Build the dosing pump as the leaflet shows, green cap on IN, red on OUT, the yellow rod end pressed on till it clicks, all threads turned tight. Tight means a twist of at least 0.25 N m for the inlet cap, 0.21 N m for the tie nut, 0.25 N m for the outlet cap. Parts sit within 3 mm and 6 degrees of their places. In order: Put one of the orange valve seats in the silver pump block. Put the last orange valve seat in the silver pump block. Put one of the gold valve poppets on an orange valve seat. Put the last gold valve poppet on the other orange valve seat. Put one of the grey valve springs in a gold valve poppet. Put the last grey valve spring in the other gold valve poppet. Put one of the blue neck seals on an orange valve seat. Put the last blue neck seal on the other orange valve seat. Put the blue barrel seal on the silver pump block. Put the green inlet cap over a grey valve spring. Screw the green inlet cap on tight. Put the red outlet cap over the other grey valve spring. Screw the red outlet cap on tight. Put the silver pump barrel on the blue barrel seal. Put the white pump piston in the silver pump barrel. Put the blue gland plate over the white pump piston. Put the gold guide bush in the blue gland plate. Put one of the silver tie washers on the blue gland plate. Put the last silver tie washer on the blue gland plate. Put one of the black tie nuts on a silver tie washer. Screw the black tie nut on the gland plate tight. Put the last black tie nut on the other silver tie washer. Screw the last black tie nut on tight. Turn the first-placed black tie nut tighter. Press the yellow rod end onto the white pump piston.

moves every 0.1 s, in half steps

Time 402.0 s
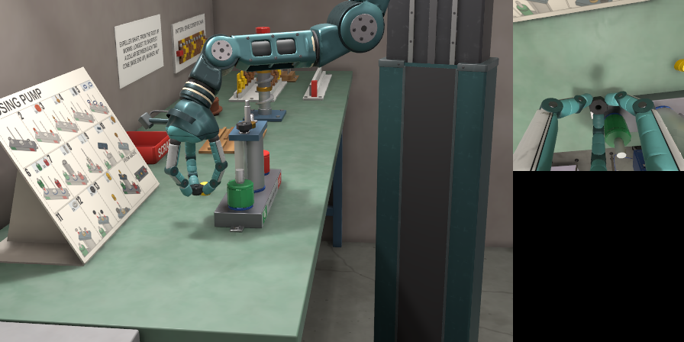C517 R470600555500600500573500569023t500481652i517510652m482510652e547532582

hold
hold
hold
R502498504
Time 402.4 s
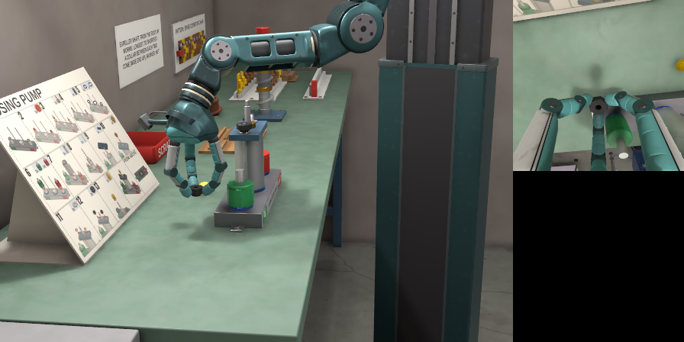C517 R470600555500600500573500569023t500481652i517510652m482510652e546532581

hold
hold
R500480500500502500500
R505456509500504500500
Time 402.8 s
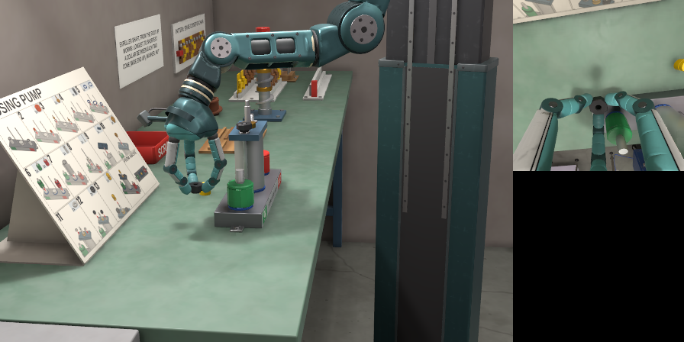C517 R470597555500600501573500568023t500481652i517510652m482510652e547533582

R512432523500506500500
R520416537500508500500
R526408547501510502500
R531410553502510499500
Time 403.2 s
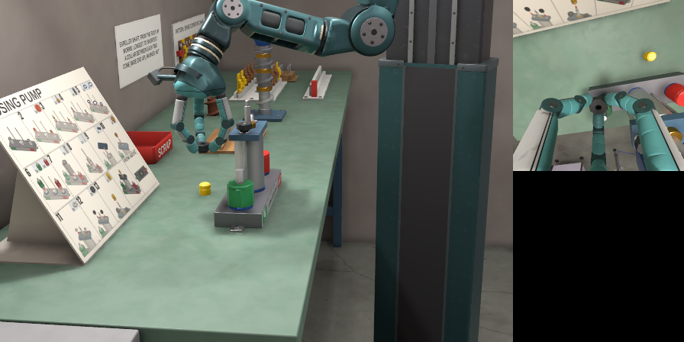C517 R475579564499600500578501563023t500481652i517510652m482510652e552534584

R534414559502510499500
R536418562502510499500
R544428567502510499500
R552440574501510497500
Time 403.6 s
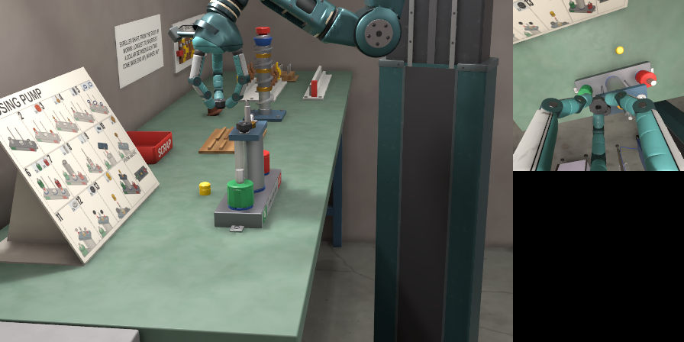C517 R484562577498600501582501557023t500481652i517510652m482510652e557535587

R559464579501510497500
R559490579501508497500
R552518565501508497500
R537538546501506497500
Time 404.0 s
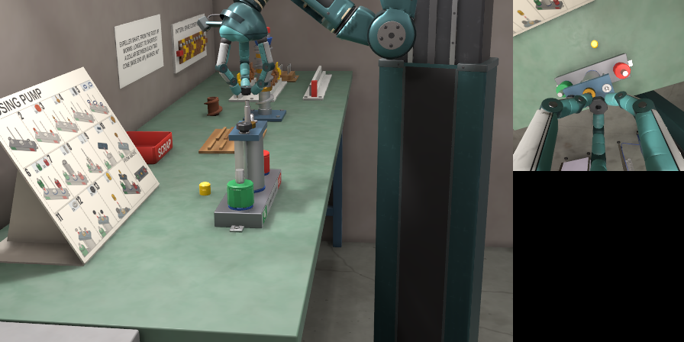C517 R495562593500600501586500552023t500481652i517510652m482510652e565537589

R519546526501504497500
R508544510
R501526502
R500508500500502500500
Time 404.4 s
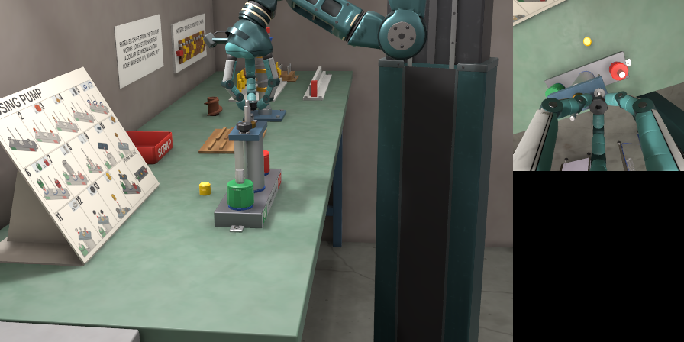C517 R497569595501600501586499551023t500481652i517510652m482510652e571537589

hold
hold
R500502504t500510496i486493493
R498504505i486493493
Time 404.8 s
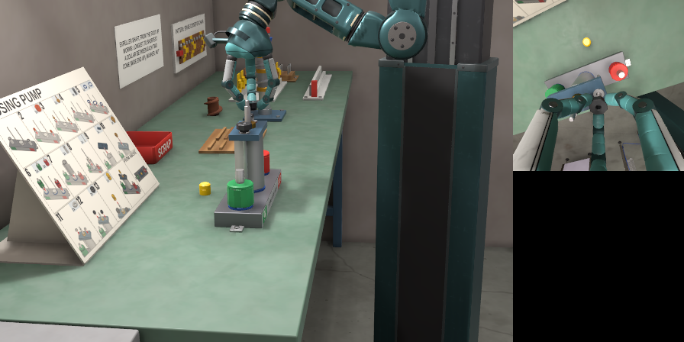C517 R497569596501600501587499550023t500481652i517510652m482510652e571537589

Ri486494493
R498502501i486494493
R500506500i486494493
R500510500i486494494
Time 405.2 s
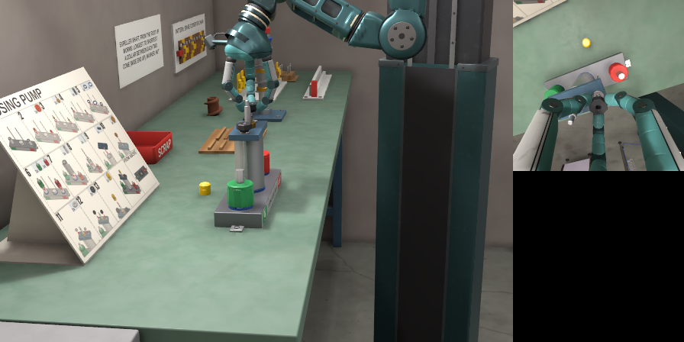C517 R497570596501600501587499550023t500481652i517510652m482510652e571537589

R502514499i486494494
R500514500i486494494
R500514500i486494493
R500514500i486494493
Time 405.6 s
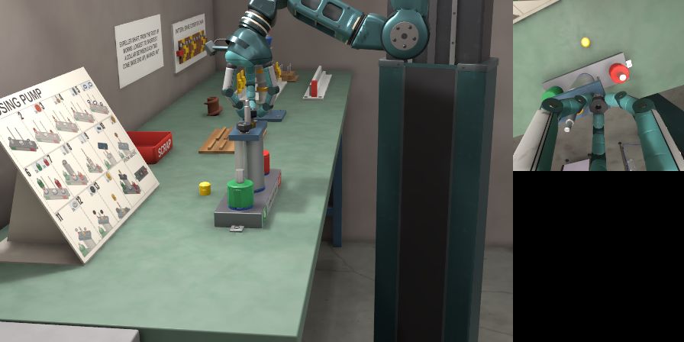C517 R497574596501600501587499550023t500481652i517510652m482510652e572537588

R500508500i486494493
Ri486494493m513492494
Ri486494493
Ri486494493
Rt500507497i489495495m510494495
Rt500502499i496498499m503498499
Rt500499500i501500500m499500500
Rt500499500m499501500
Rt500498500i501501500m498501500
Rt500498500i502501500m498501500
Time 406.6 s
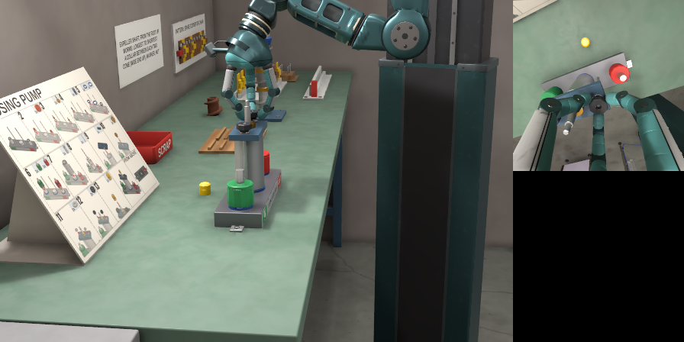C517 R497574596501600501587499550028t500478652i519511653m480512652e572537588

Rt500494500i505503500m495503500
Rt500489500i510506499m490506500
Rt500484500i513508500m486508500
Rt500482500i515509500m484509500
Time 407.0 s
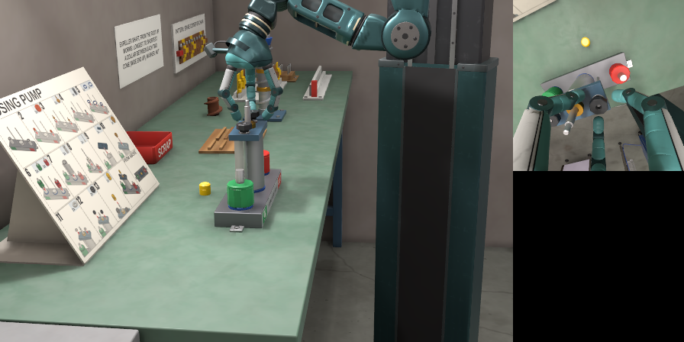C517 R497574596501600501587499550054t500464653i530517652m469518652e572537588

Rm489506500
Ri507504500
hold
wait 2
R500498500
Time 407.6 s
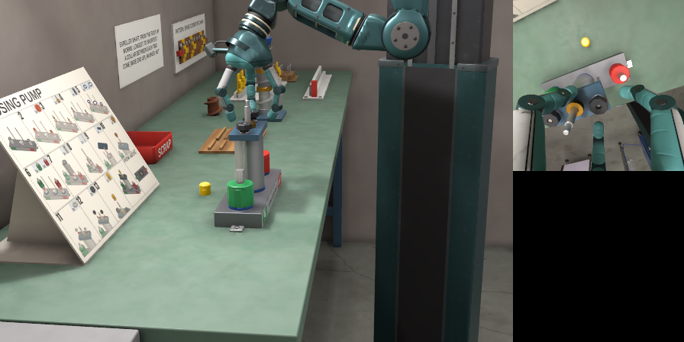C517 R497574596501600501587499550073t500455652i539522652m461523652e572537588

hold
R500498500500496500500
R500500500500494500500
R500500500500494500500
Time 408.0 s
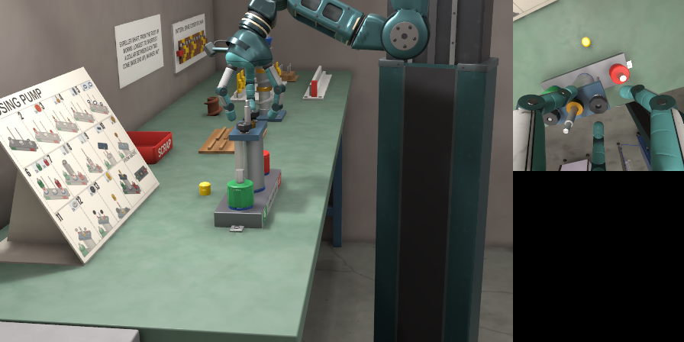C517 R497574596501600501585499552073t500455652i539522652m461523652e572537588

R500500500500494500500
R498500501500494500500
R498500501500494500500
R500500500500492500500
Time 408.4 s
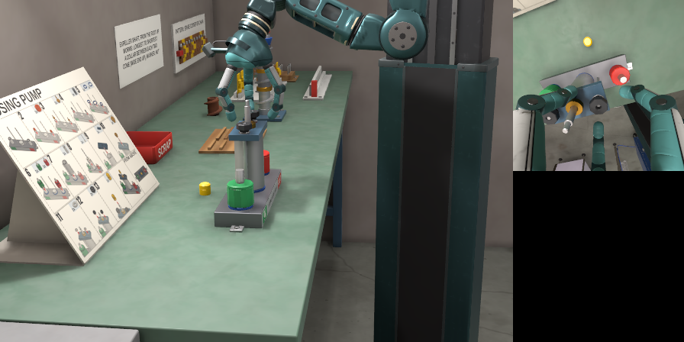C517 R497574596501600501583499556073t500455652i539522652m461523652e571537588

R500500500500492500500
R498500501500494500500
R498500501500494500500
R500500500498494501500
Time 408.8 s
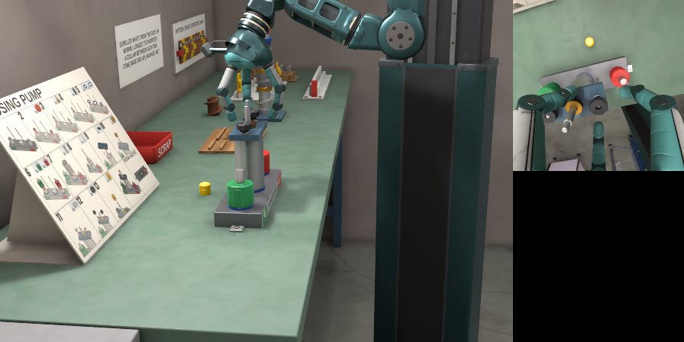C517 R496574596500600501580499560073t500455652i539522652m461523652e570537589

R500500500498494501500
R500500500500494500500
R496500505500494500500
R481500533
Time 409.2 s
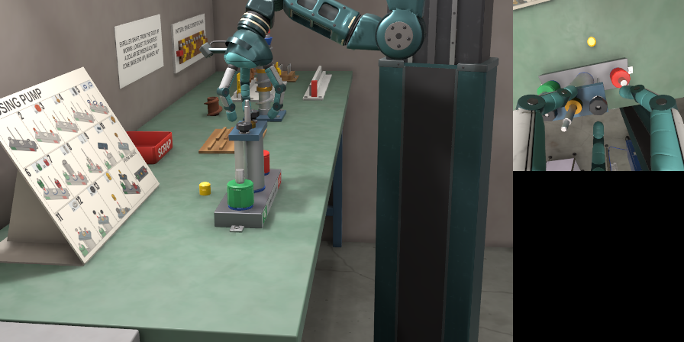C517 R496574596500600500577500564073t500455652i539522652m461523652e570537589

R467500557500498500500
R457500526
R457500476
R474498444
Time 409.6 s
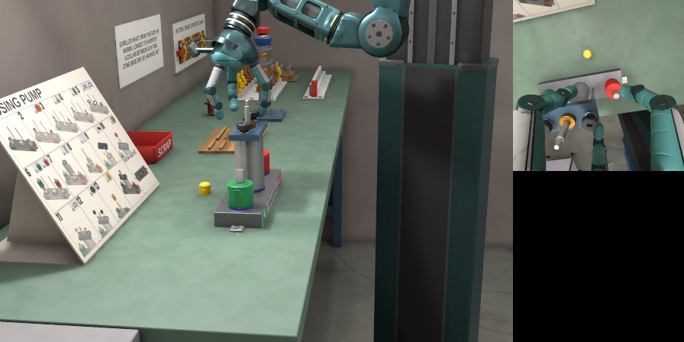C517 R489574601501600501576499565079t500455652i539522652m453527652e561536592

R490494432m508495500
R527498467m512493500
R558502514
R532502555m502499500
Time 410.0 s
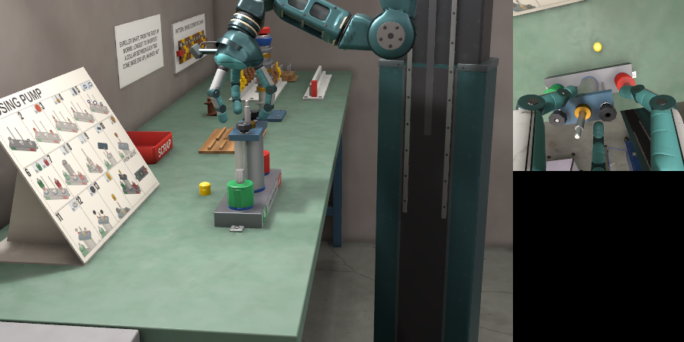C517 R493574595500600501576499565073t500455652i539522652m462522653e568537589

R488500570m499500500
R460500531
R454500475
R471500438
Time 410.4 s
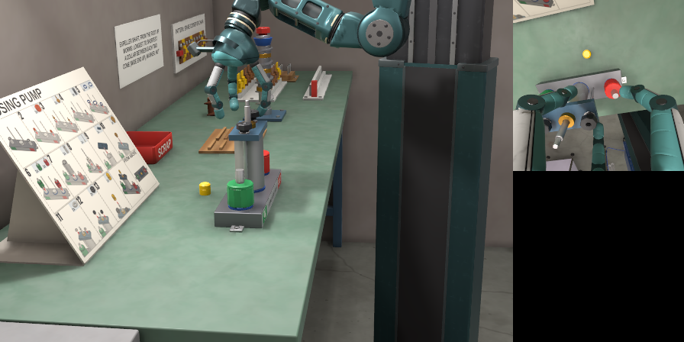C517 R489574602501600500576499565079t500455652i539522652m454527653e561536592

R489496431
R528498469m512493499
R559502516
R533502557m501499500
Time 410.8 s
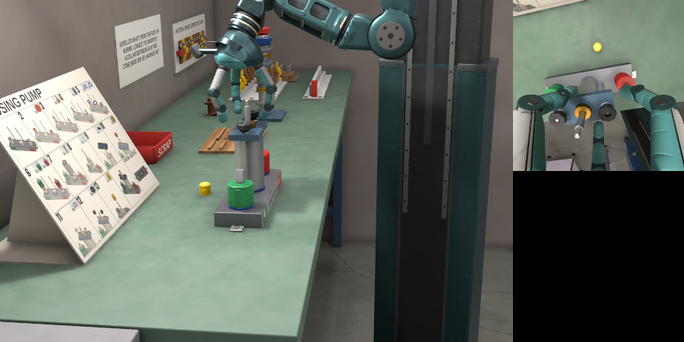C517 R493574595500600501576499565073t500455652i539522652m462522652e568537589

R487500568
R458500527
R453502473
R472500440
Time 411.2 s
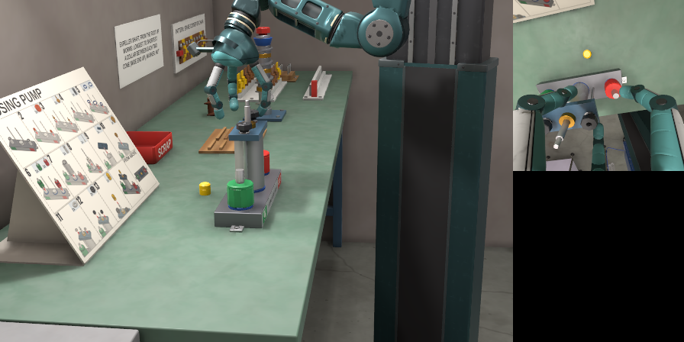C517 R489574601501600500576499565079t500455652i539522652m453527653e561536592

R490496432
R528498469m512493499
R561502512
R551502522m501499500
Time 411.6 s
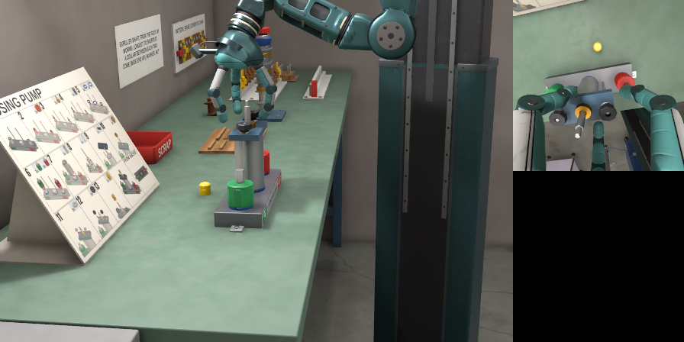C517 R494574594500600501576499565073t500455652i539522652m462522652e568537589

hold
R503500501
hold
hold
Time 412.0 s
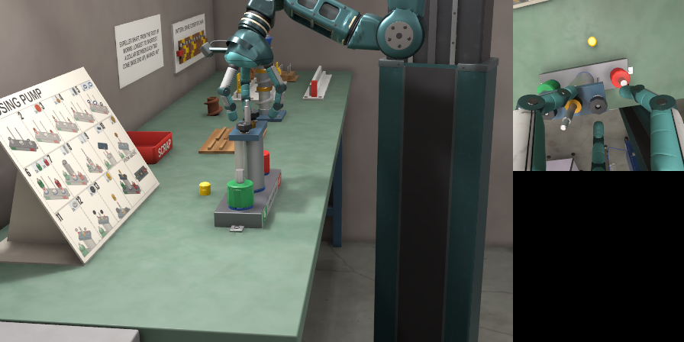C517 R496574596500600500576500564073t500455652i539522652m461522652e570537589

hold
R483500536
R466500562
R455500529
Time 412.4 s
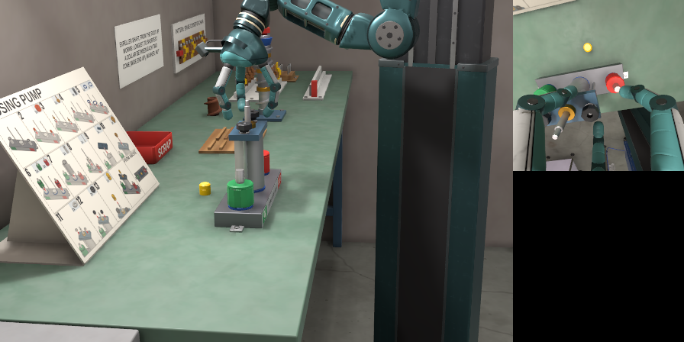C517 R493574602500600500577500564073t500455652i539522652m461522652e565537591

R457500476
R473498442
R490494432
R528498469m512493499
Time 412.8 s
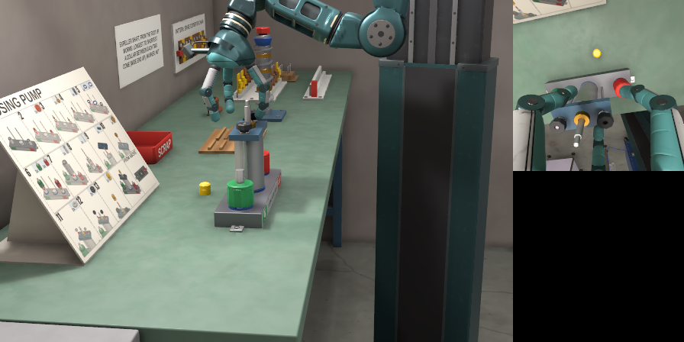C517 R488573594500600501576499565077t500455652i539522652m457525653e562536591

R557504517
R532504555m501499500
R487500568
R461500528
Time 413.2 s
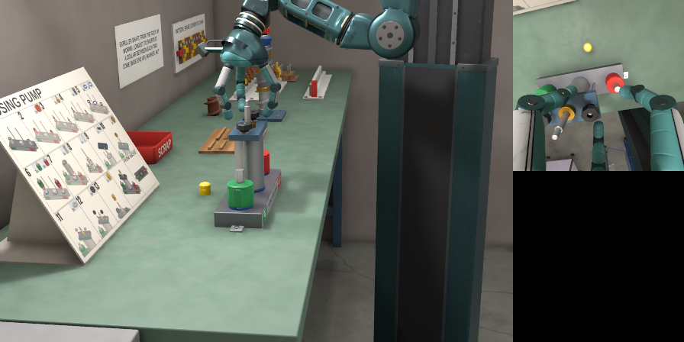C517 R493574603500600500577500564073t500455652i539522652m462522652e565537591

R456500474
R471498438
R490494432
R528498469m511493499
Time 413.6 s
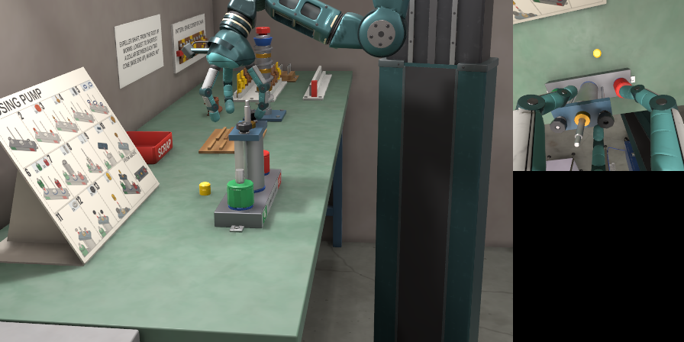C517 R488573594500600501576499565076t500455652i539522652m457525653e562536591

R557504517
R532504558m501499500
R487500568
R460500527
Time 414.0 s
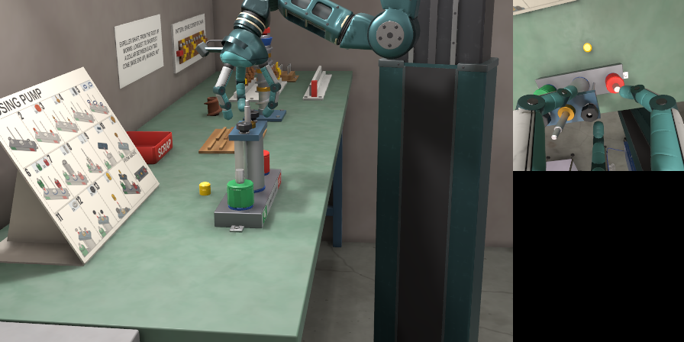C517 R493574603500600500577500564073t500455652i539522652m462522652e565537591

R453502473
R472498440m499500500
R490494432m508495500
R528498469m512493499
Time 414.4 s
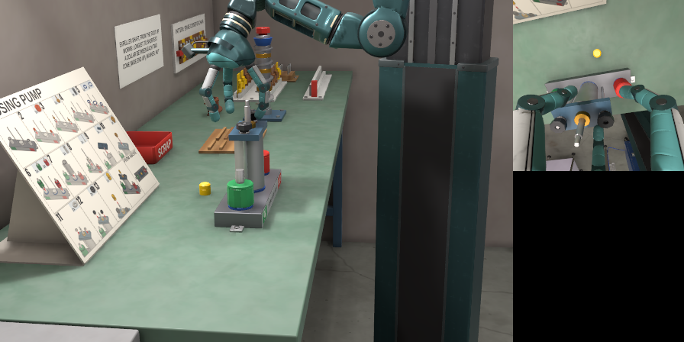C517 R488574594500600501576499565077t500455652i539522652m457525653e562536591

R558504519m506497500
R533504557m501499500
R487502568
R460500527m499501500
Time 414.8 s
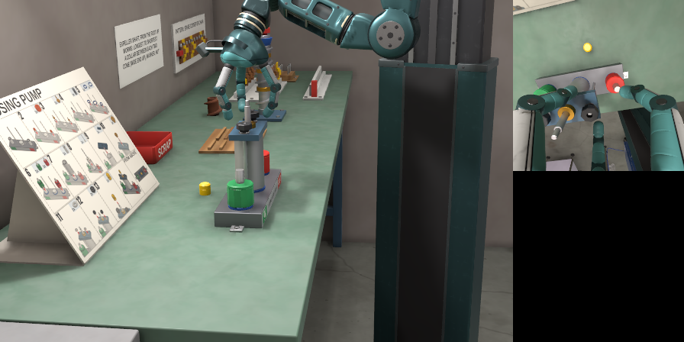C517 R493574603500600500577500564073t500455652i539522652m462522652e565537591

R453500473
R470498441
R490494432
R528498469m512493499
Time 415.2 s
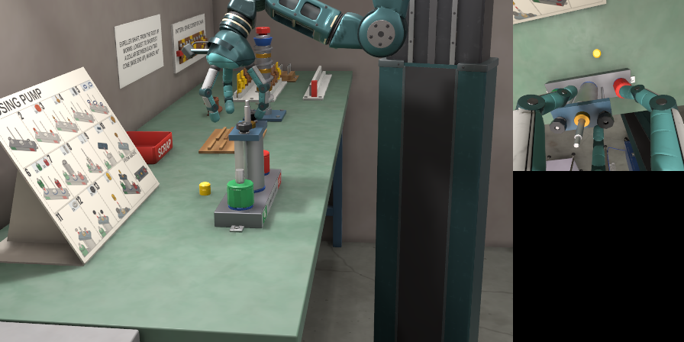C517 R488574594500600501576499565077t500455652i539522652m457525653e562536591

R559504516m506497500
R533504557m501499500
R487500568
R459500529
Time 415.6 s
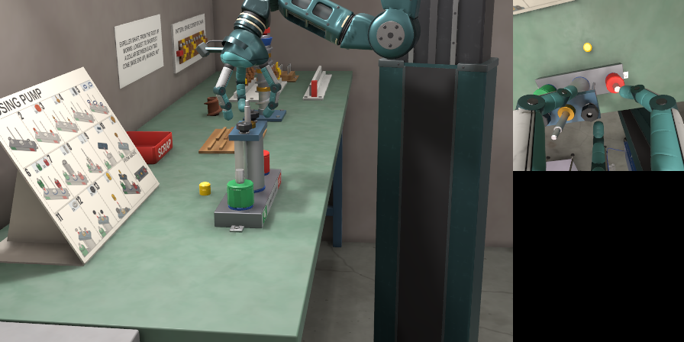C517 R493574602500600500577500564073t500455652i539522652m462522652e565537591

R453502473
R472498440
R490492432
R528498469m512493499
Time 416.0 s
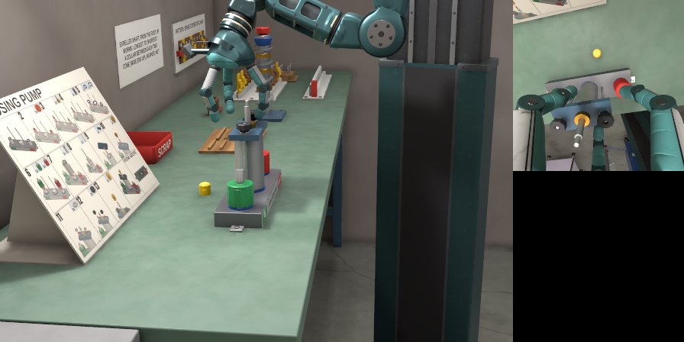C517 R488574594500600501576499565076t500455652i539522652m457525653e562536591

R558506519m505497500
R533504557m501499500
R487500568
R458500527
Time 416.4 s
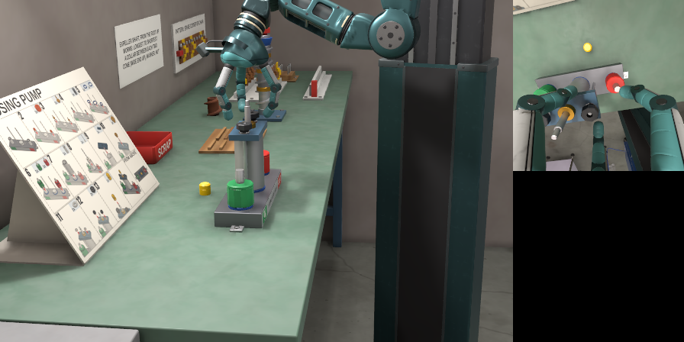C517 R493574603500600500577500564073t500455652i539522652m462522652e565537591

R453502473
R472498440
R490492432
R528498469m512493500
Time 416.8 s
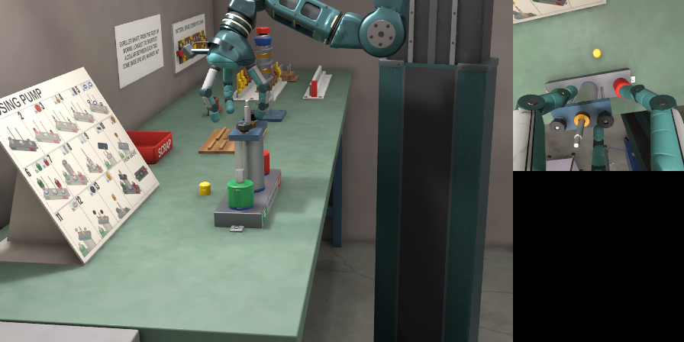C517 R488574594500600501576499565076t500455652i539522652m457525652e562536591

R560506510m505497500
R550504521m501499500
R520500512
Rm499501500
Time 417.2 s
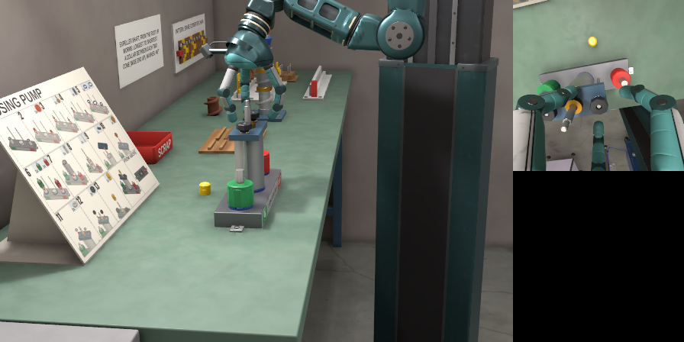C517 R497574596500600500576500564073t500455652i539522652m462522652e570537589

hold
hold
hold
R485500535
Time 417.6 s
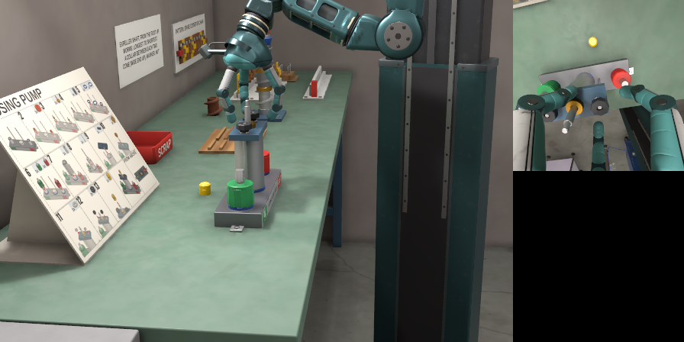C517 R496574596500600501576500564073t500455652i539522652m461522652e570537589

R468500563
R457500530
R456500474
R473496442
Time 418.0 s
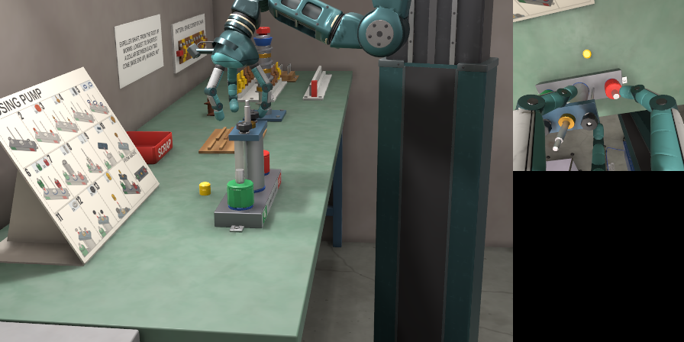C517 R489575601501600500576499565079t500455652i539522652m453527653e562536592

R491492434m508495499
R528498469m512493499
R557506517m506497500
R532504555m501499500
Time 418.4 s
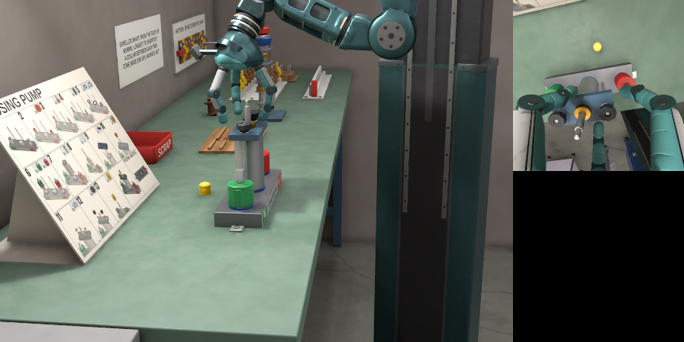C517 R493574595500600501576499565073t500455652i539522652m462522652e568537589

R487500568
R461500528m499501500
R454500475
R469496439
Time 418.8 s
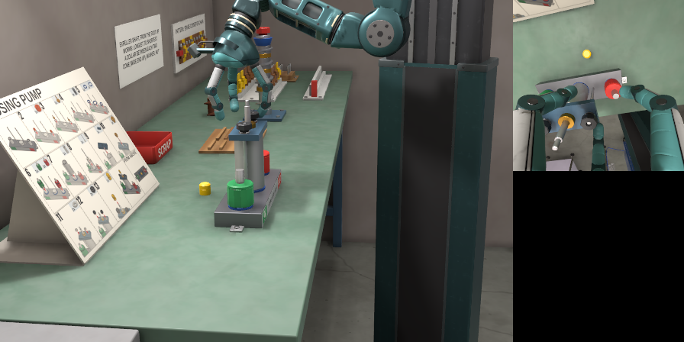C517 R489575602501600500576499565079t500455652i539522652m454527653e562536592

R490492432
R528498469m512493499
R559506516m506497500
R533504557m501499500
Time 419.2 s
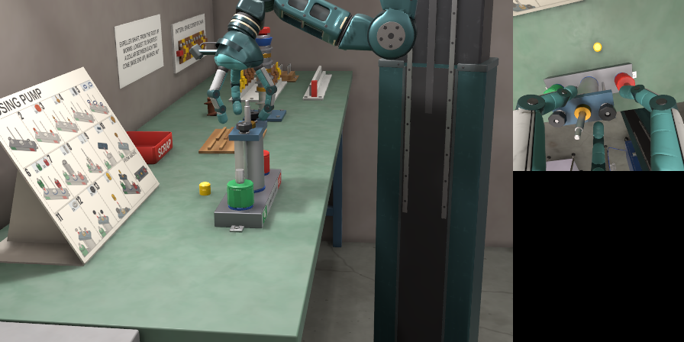C517 R493574595500600501576499565073t500455652i539522652m462522652e568537589

R487500568
R458500527
R453502473
R472498440
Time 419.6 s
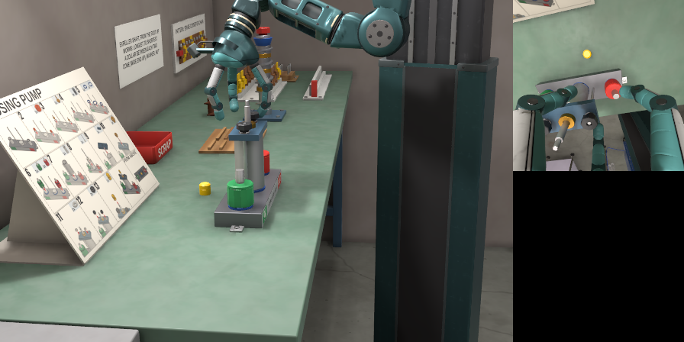C517 R489575601501600500576499565079t500455652i539522652m453527652e562536592

R490492432
R528498469m512493500
R560506518m506497500
R533504557m501499500
